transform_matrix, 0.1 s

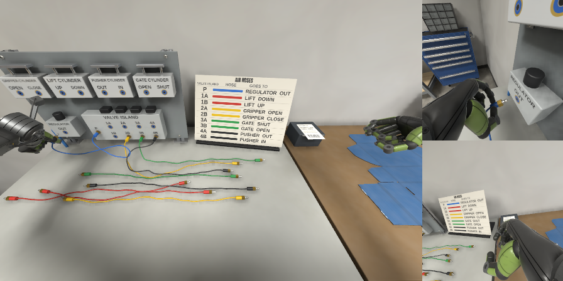R 408 -435 1081, 15 77 -62, 98 -18 1, 15, tips 17 26 106, 17 69 108, 6 43 74, -10 40 66, -22 39 59. L 569 620 948, 54 0 -84, 1 -100 0, 0, tips 19 -36 107, 22 -56 109, 7 -45 61, -10 -44 55, -22 -42 50. Base. Camera 106 -1 1343, 76 -1 -65, -2 -100 0
right matrix: 0.105 0.983 0.148 0.408 0.616 -0.181 0.767 -0.435 0.781 0.011 -0.625 1.081; gripper: 0.015; thumb: 0.017 0.026 0.106; index: 0.017 0.069 0.108; middle: 0.006 0.043 0.074; ring: -0.010 0.040 0.066; little: -0.022 0.039 0.059
left matrix: 0.845 0.007 0.535 0.569 0.008 -1.000 0.000 0.620 0.535 0.005 -0.845 0.948; gripper: 0.000; thumb: 0.019 -0.036 0.107; index: 0.022 -0.056 0.109; middle: 0.007 -0.045 0.061; ring: -0.010 -0.044 0.055; little: -0.022 -0.042 0.050
base: 0.000 0.000 0.000

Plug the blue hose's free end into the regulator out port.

right matrix: 0.105 0.983 0.148 0.408 0.615 -0.181 0.767 -0.435 0.781 0.010 -0.624 1.081; gripper: 0.016; middle: 0.006 0.044 0.074; little: -0.021 0.039 0.059
left matrix: 0.845 0.007 0.535 0.568 0.008 -1.000 0.000 0.620 0.535 0.005 -0.845 0.948; thumb: 0.020 -0.047 0.101; index: 0.021 -0.044 0.101; middle: 0.007 -0.045 0.062; ring: -0.011 -0.044 0.055; little: -0.021 -0.041 0.050
